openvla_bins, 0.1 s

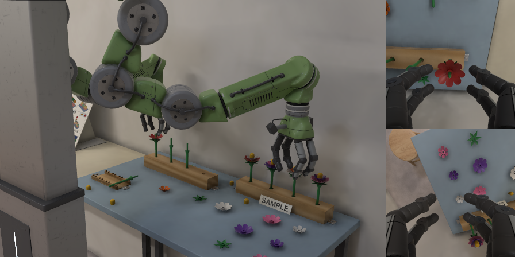R 263 107 1178, -1 96 29, -50 -25 83, 43, tips 18 -30 147, 18 29 146, -18 29 146, -18 -29 146. L -149 4 1760, -1 96 29, -74 -20 64, 57, tips 18 36 146, 18 -36 147, -18 -36 146, -18 36 146. Base. Camera 1453, 1 -96 -29

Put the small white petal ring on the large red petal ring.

128 128 128 128 128 128 87 128 128 128 128 128 128 128 128 128 128 128 128 113 122 129 128 122 126 115 128 128 128 128 128 128 128 128 128 128 128 128 128 128 128
